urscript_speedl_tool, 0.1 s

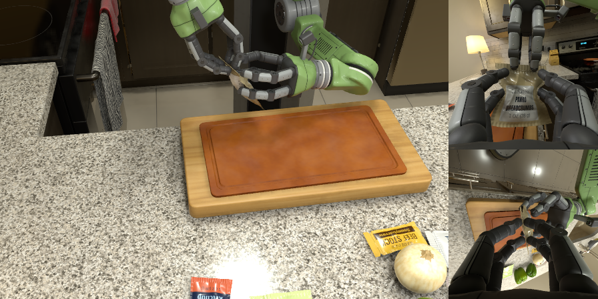R -2 507 754, 45 89 -6, 86 -42 30, 1, tips 18 -8 147, 18 9 147, -18 13 147, -18 -4 147. L 30 536 756, -96 -16 -23, -26 16 95, 47, tips 18 31 146, 18 -32 147, -18 -31 147, -18 31 146. Camera 676, -1 70 72, 100 1 0

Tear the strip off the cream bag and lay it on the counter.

speedl(in_tool([0.000, -0.002, -0.041, 0.00, 0.00, 0.00]), a=5) # right
rq_move(255) # right
set_thumb([0.000, 0.096, -0.053]) # right
set_index([0.000, -0.140, -0.079]) # right
set_middle([0.000, -0.134, -0.069]) # right
set_ring([0.000, 0.107, -0.079]) # right
speedl(in_tool([0.000, 0.000, 0.000, 0.00, 0.00, 0.00]), a=5) # left
rq_move(160) # left
set_thumb([0.000, 0.000, 0.000]) # left
set_index([0.000, 0.000, 0.000]) # left
set_middle([0.000, 0.000, 0.000]) # left
set_ring([0.000, 0.000, 0.000]) # left
